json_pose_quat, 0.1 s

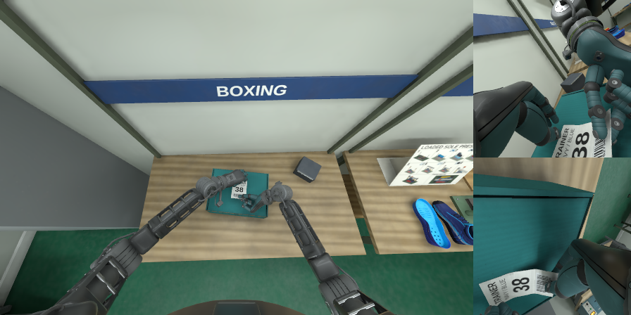R 359 -20 171, 38 87 -32, -73 7 -68, 0, tips 15 42 124, 16 52 126, 6 45 62, -10 43 55. L 444 -29 179, 17 -31 -94, -46 81 -35, 8, tips 15 -36 125, 21 -58 125, 4 -58 125, -13 -59 121. Base. Head 0 66. Camera 220 0 977, 41 0 -91, 0 -100 0
{"right": {"position": [0.359, -0.020, 0.171], "rotation": [0.575, -0.675, 0.450, 0.105], "gripper": 0.000, "thumb": [0.015, 0.042, 0.124], "index": [0.016, 0.052, 0.126], "middle": [0.006, 0.045, 0.062], "ring": [-0.010, 0.043, 0.055]}, "left": {"position": [0.444, -0.029, 0.179], "rotation": [0.043, -0.251, 0.951, -0.174], "gripper": 0.008, "thumb": [0.015, -0.036, 0.125], "index": [0.021, -0.058, 0.125], "middle": [0.004, -0.058, 0.125], "ring": [-0.013, -0.059, 0.121]}, "base": [0.000, 0.000, 0.000], "head": [0.002, 1.149]}

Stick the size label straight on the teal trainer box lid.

{"right": {"position": [0.360, -0.020, 0.171], "thumb": [0.018, 0.055, 0.119], "index": [0.019, 0.038, 0.121]}, "left": {"position": [0.444, -0.031, 0.163], "rotation": [0.044, -0.252, 0.951, -0.174], "thumb": [0.015, -0.035, 0.125], "index": [0.021, -0.058, 0.126]}}
